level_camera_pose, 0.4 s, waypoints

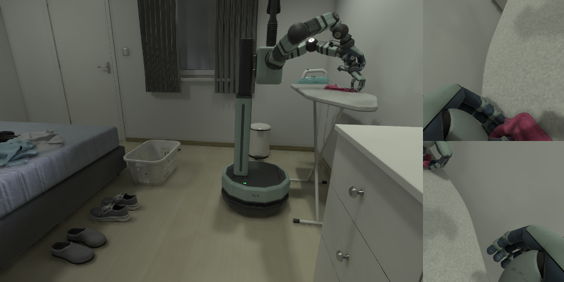R 728 37 1274, 0 100 1, 100 0 -2, 44, tips 13 11 105, 18 68 105, 3 68 105, -11 68 102. L 918 173 1528, -4 100 7, -45 -8 89, 13, tips 12 -21 105, 17 -48 106, 3 -46 106, -10 -44 102. Base. Camera 1066, 0 32 95, 100 0 0
R682509568500600501600500498044t500500500i500500500m500500500r500500500 L729543632496600507455492589013t500500500i500500500m500500500r500500500 B500500500

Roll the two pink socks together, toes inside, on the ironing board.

R682509568500600500600500498044i499500500 L729544632496600507455492589003t500498500i500510498m500508500r500506500
